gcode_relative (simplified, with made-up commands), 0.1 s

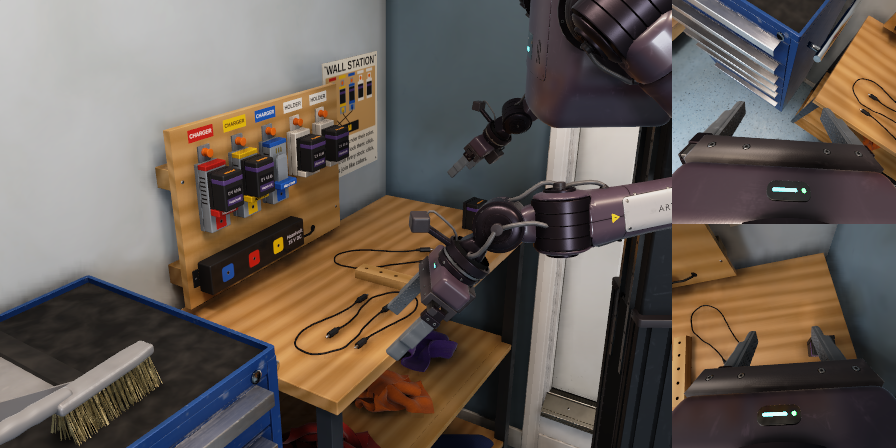R 206 -541 196, 55 -39 -74, -58 -81 -1, 78. L 366 307 224, 65 -1 -76, 1 -100 1, 110. Base. Camera 363 1141 719, 10 -92 -37, -100 -9 -3

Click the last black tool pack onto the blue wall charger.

T1 G91 G1 X-18.1 Y-8.7 Z-9.1
